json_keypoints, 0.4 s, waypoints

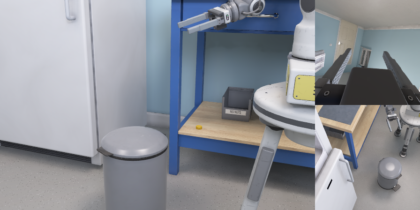R 408 -121 525, 78 55 -29, -60 79 -13, 79. Camera 117 918 607, 33 -89 -31, -94 -35 0
{"arm": {"points": [313.8, -186.8, 560.7, 437.7, -160.4, 532.0, 378.0, -82.0, 518.8]}}

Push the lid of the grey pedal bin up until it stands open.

{"arm": {"points": [339.2, -173.6, 548.0, 436.8, -118.5, 502.3, 416.7, -96.4, 496.2]}}
